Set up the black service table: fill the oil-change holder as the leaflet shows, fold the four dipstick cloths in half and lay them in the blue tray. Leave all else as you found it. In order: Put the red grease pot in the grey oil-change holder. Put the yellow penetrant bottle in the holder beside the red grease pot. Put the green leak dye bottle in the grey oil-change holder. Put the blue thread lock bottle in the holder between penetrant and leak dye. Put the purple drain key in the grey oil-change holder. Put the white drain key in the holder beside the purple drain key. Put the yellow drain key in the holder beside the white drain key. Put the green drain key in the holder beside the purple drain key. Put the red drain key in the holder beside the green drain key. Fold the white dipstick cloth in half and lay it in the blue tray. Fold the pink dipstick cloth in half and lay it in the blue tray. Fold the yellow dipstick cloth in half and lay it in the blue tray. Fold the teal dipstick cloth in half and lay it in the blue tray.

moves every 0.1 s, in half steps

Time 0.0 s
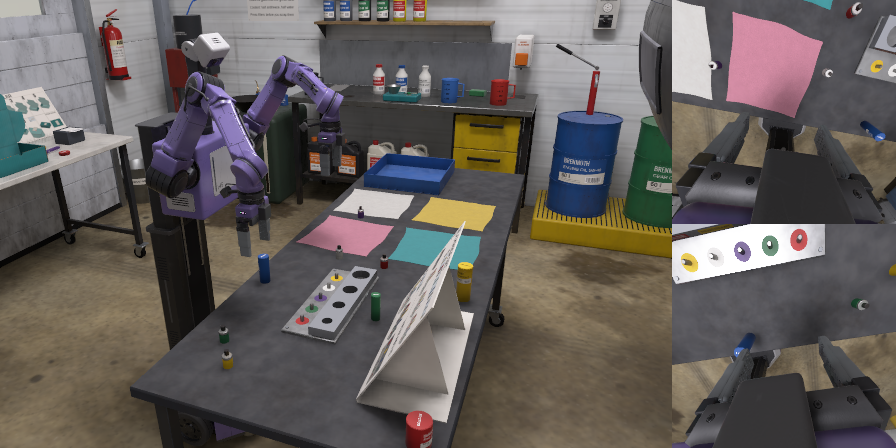C523 R444660584500600500464500407094e407567649 L495639684500600500464500407094e457570757

hold
B500500498
B500500493
B500500485
B500500476
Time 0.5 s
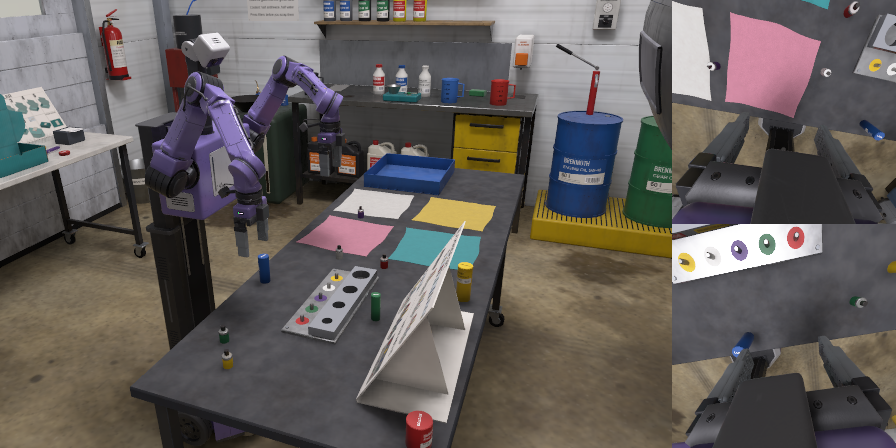C523 R443659584500600500463500407094e406567649 L495639683500600500463500407094e457570756

R498500499 L499500497 B500500467
R496500498 B500500460
B500500453
L498500499 B500500447
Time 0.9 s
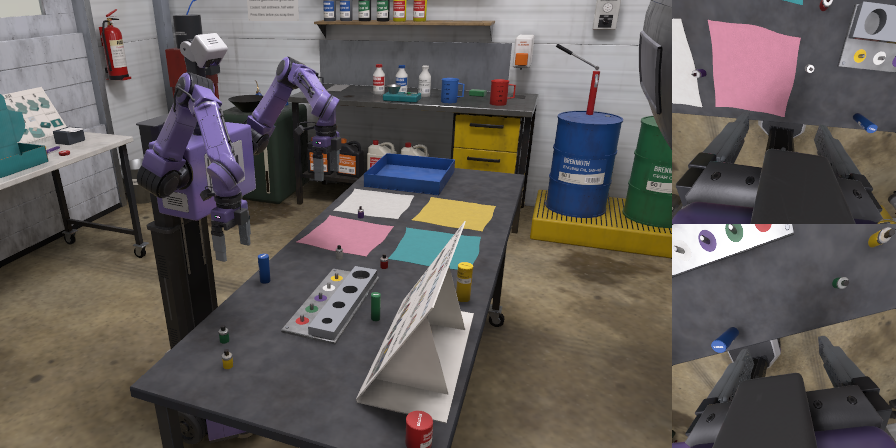C523 R431659578500600500454500411094e399567646 L492639672500600500454500411094e462570747

R498500499 B500500440
B500500434
B500500429
R498500499 L499498497 B500500424
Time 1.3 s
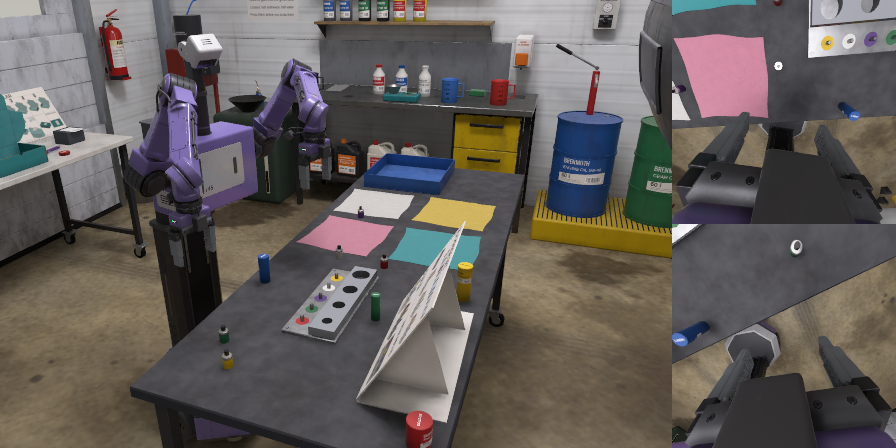C523 R407659571500600500440500420094e387567643 L483639653500600500440500420094e467570731

B500500420
L498500499 B500500417
B500500414
B500500412
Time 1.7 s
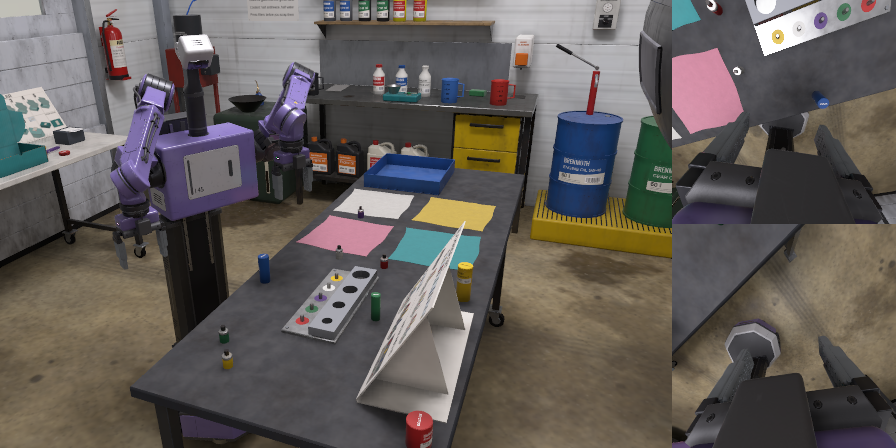C523 R371660568500600500421500438094e372566642 L465639627500600500421500438094e470570710

B500500410
B500500409
R499500502 B500500409
B500500410
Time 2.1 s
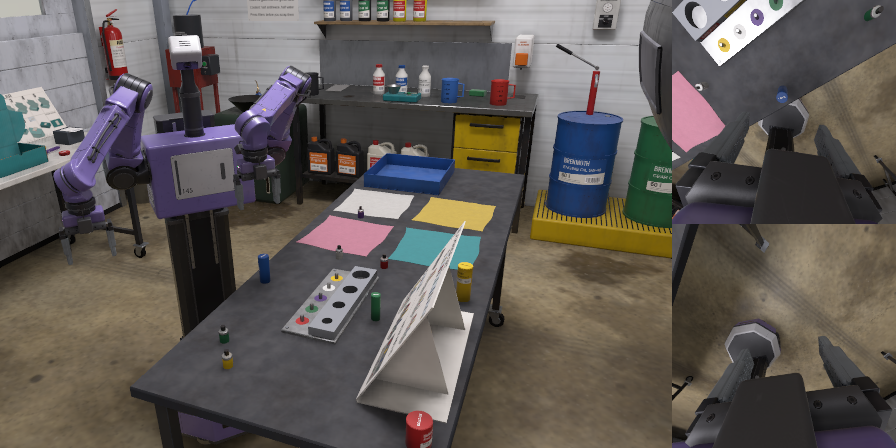C523 R335660574500600500408500460094e355566646 L442639608500600500408500460094e467570687

B500500412
B500500414
B500500418
B500500421
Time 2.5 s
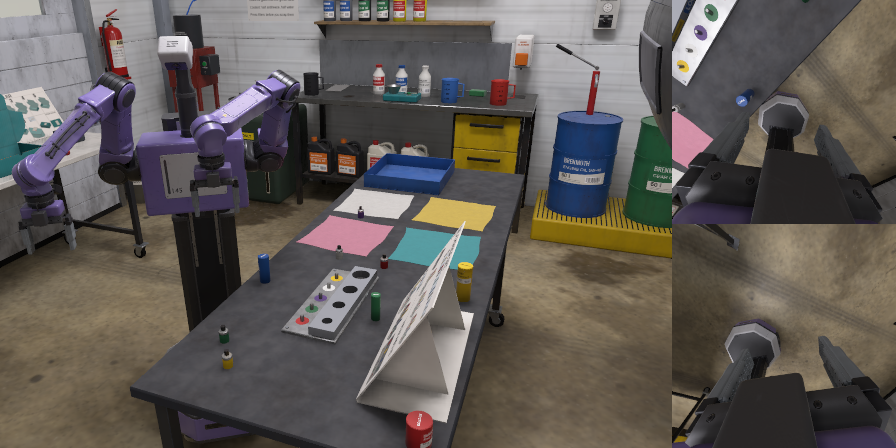C523 R307660586500600500402500480094e340566653 L419639597500600500402500480094e459570666

B500500426
B500500431
B500500437
B500500442
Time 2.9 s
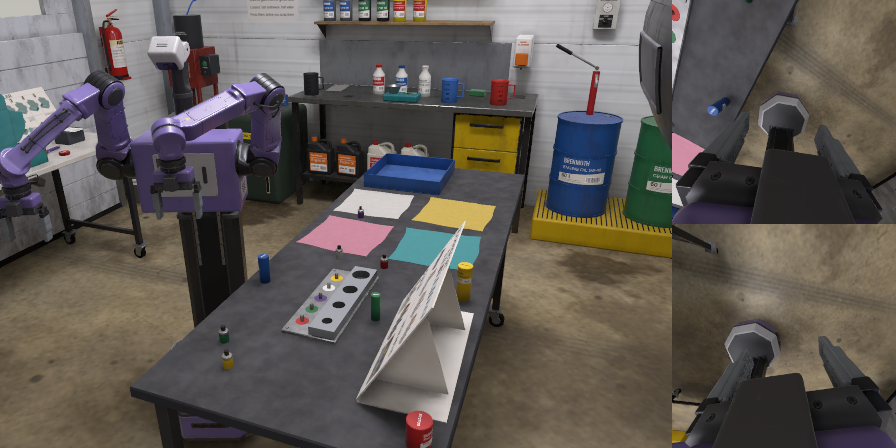C523 R281660605500600500400500503094e330566662 L392639590500600500400500503094e448570651

B500500448
R501500498 B500500456
L503498499 B500500464
B500500471
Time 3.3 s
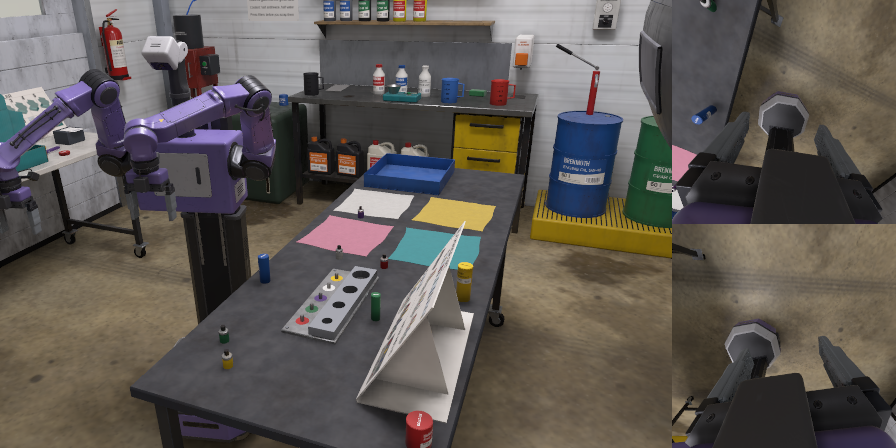C523 R269660617500600500401500515094e324567668 L378639589500600500401500515094e440570642

R503498499 B500500479
R503498499 L502500501 B500500487
R504498497 L504500502
hold
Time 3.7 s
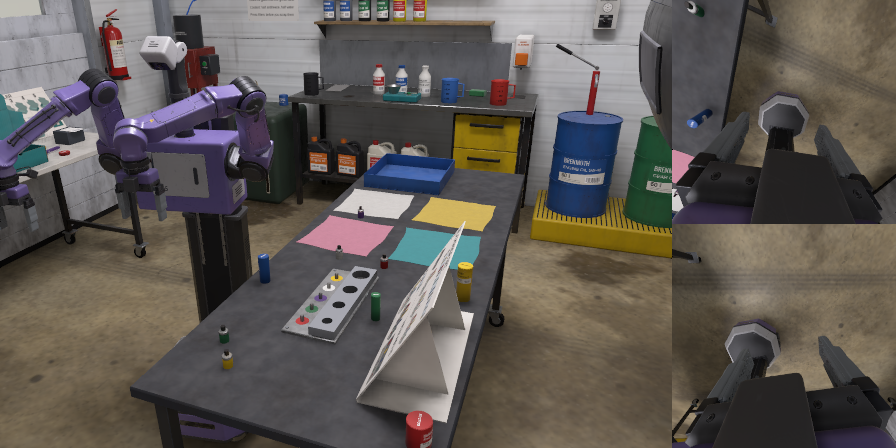C523 R265660623500600500402500520094e323567671 L372639590500600500402500520094e437570640

L503500499
hold
hold
hold
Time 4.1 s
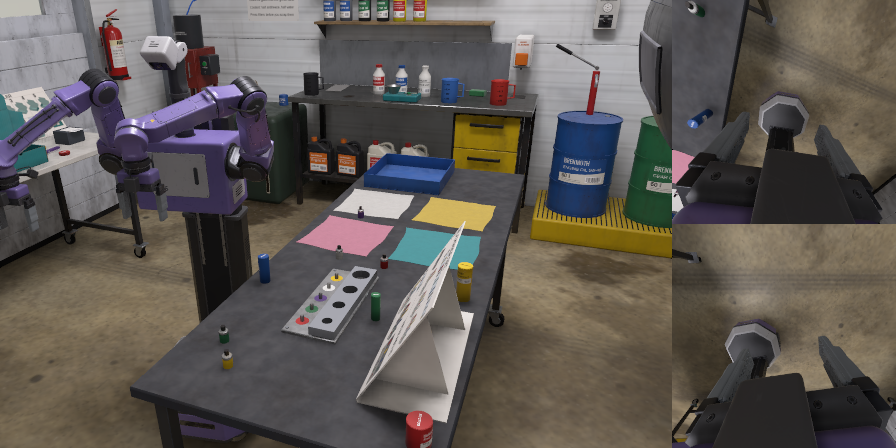C523 R265659623500600500402500520094e323567671 L372639589500600500402500520094e438570640

B501500500
B508500500
B520500500
B534500500
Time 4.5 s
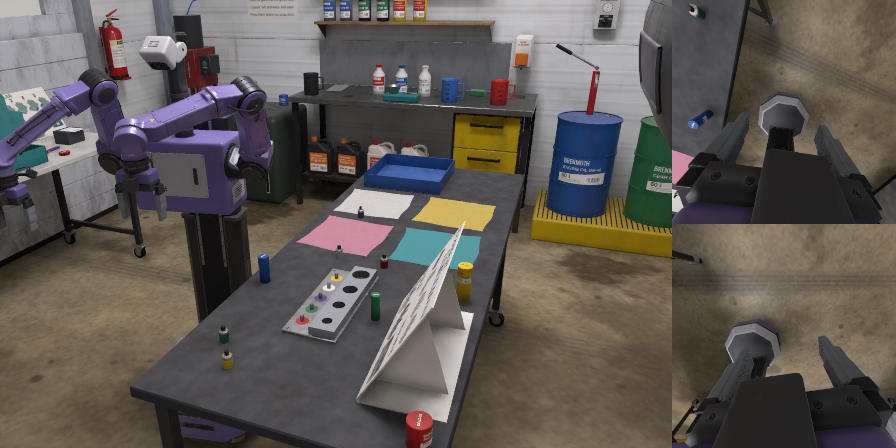C523 R265659622500600500402500520094e322567667 L372639589500600500402500520094e437570637

B546500500
B556500499
B564500499
B567500500
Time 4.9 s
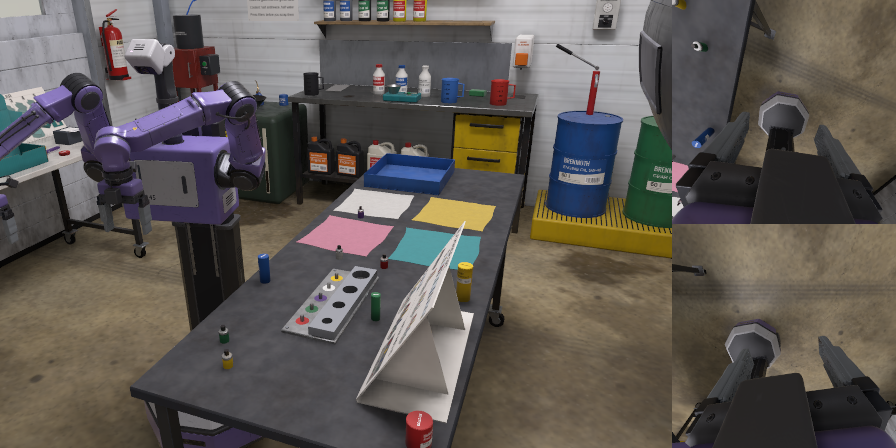C523 R260659599500600500402500520094e318567647 L367639566500600500402500520094e433570616

B567500500
B564500500
B559500499
B550500500
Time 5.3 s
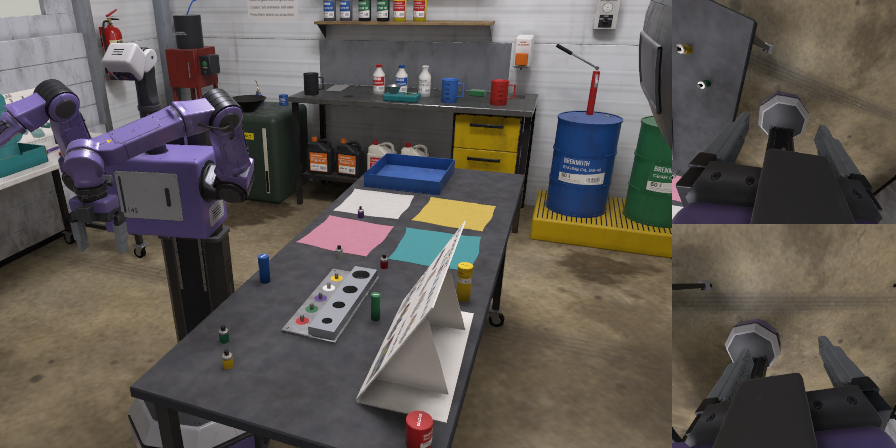C523 R255660573500600500402500520094e313567621 L362639540500600500402500520094e428570590

B538500500
B525500500
hold
B503500504
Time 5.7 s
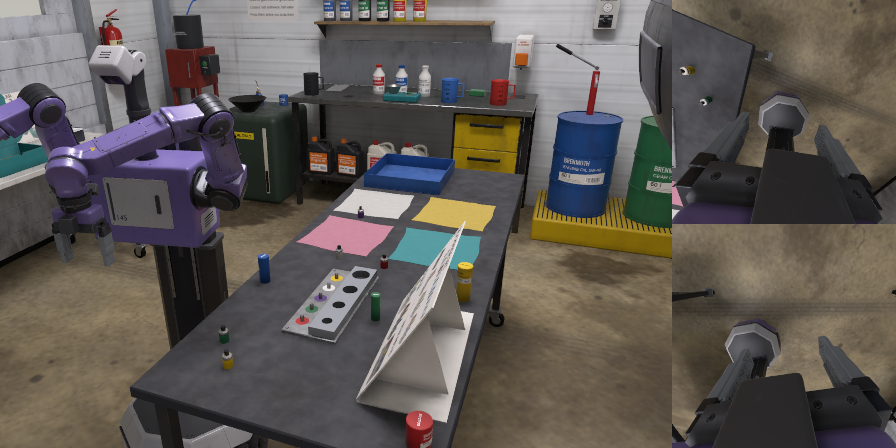C523 R252660561500600501402500520094e310567610 L359640528500600500402500520094e425570579

B503500511
B507500520
B510500528
R502502492 L502504492 B513500535
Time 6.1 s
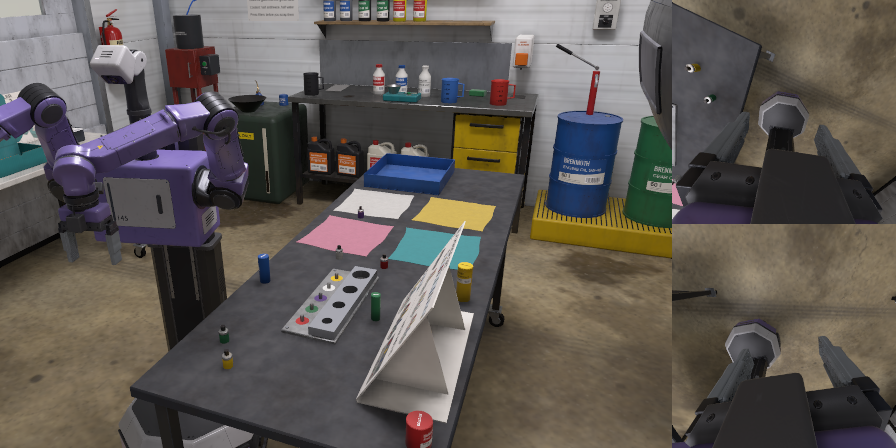C523 R256659555500600500401500516094e312567605 L364639527500600500401500516094e428570580

R502500496 B516501543
L504498502 B518501550
R503500499 B521501557
B523501562
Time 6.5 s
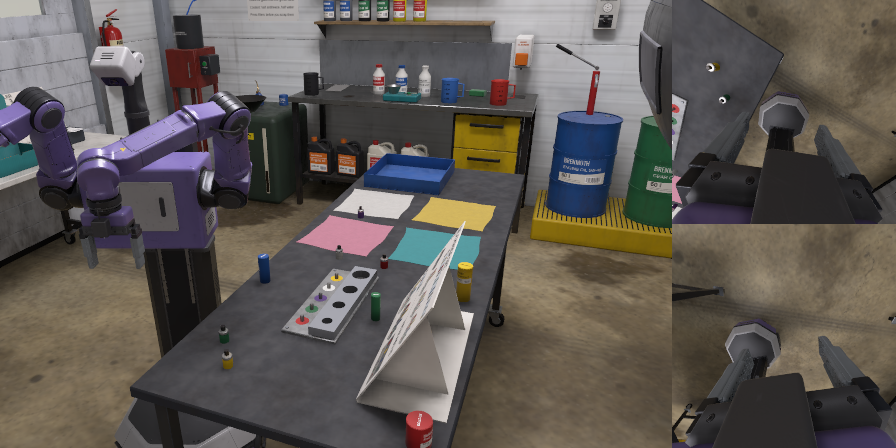C523 R269659534500600500400500502094e317567591 L380639521500600500400500502094e436570582

B525502568
B527502574
L504500502 B529502578
B530502581
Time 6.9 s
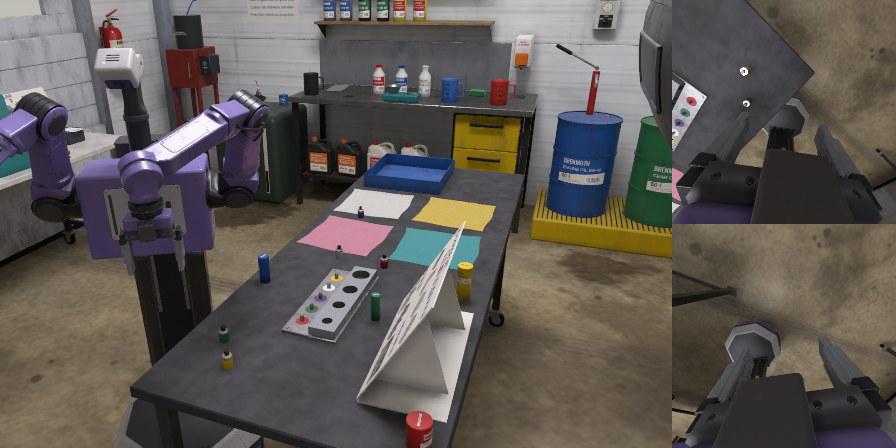C523 R293660506500600500402500482094e329567572 L405639516500600500402500482094e447570587

R503498499 B531502585
B532503587
B533503589
B533503590
